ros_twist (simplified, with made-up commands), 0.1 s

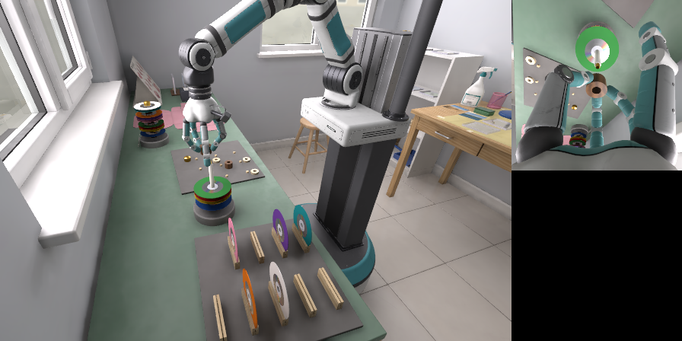R 628 165 247, 0 0 -100, 90 -43 0, 29, tips 0 -22 145, 90 -29 145, 13 18 146, -13 19 146, -89 -29 145. Base. Camera 720 864 606, -29 -79 -54, -94 33 2

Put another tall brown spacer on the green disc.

twist: {linear: {x: -0.036, y: 0.071, z: -0.041}, angular: {x: -0.12, y: -0.03, z: 0.00}}
gripper: {position: 0.014}
thumb: {thumb_x: 0.000, thumb_y: 0.000, thumb_z: 0.000}
index: {index_x: 0.000, index_y: 0.000, index_z: 0.000}
middle: {middle_x: 0.000, middle_y: 0.000, middle_z: 0.000}
ring: {ring_x: 0.000, ring_y: 0.000, ring_z: 0.000}
little: {little_x: 0.000, little_y: 0.000, little_z: 0.000}
cmd_vel: {linear: {x: 0.000, y: 0.000}, angular: {z: 0.00}}
